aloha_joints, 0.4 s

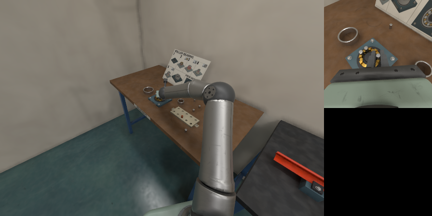R joints 27 48 43 88 -109 30 -87, 798 -19 59, 80 -13 -58, -16 -99 0, 13. Torso joints 431. Base. Head -10 40. Camera 16 135 592, 75 -13 -64, -18 -98 0
[0.470, 0.844, 0.752, 1.542, -1.910, 0.521, -1.522, 0.11, 0.431, 0.000, 0.000, 0.000, -0.176, 0.700]

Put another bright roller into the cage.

[0.468, 0.854, 0.748, 1.547, -1.940, 0.522, -1.495, 0.21, 0.431, 0.000, 0.000, 0.000, -0.177, 0.700]
